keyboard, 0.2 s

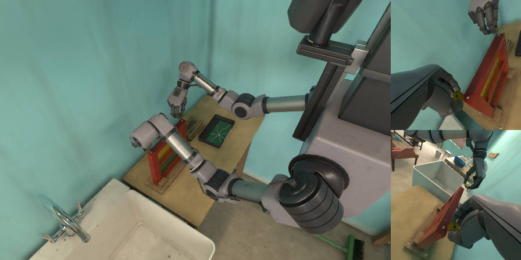R -69 738 842, 0 100 0, -53 0 -85, 19, tips 15 30 124, 22 64 125, 5 63 125, -12 43 55, -28 40 51. L -202 745 617, 0 100 0, 46 0 -89, 19, tips 15 -32 124, 22 -67 125, 5 -66 125, -12 -43 56, -28 -40 51. Base. Camera 1828, 1 71 70, 100 -1 0

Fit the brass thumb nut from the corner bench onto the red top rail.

R> d6 f4 s5 x15 L> d8 f1 w2 x15
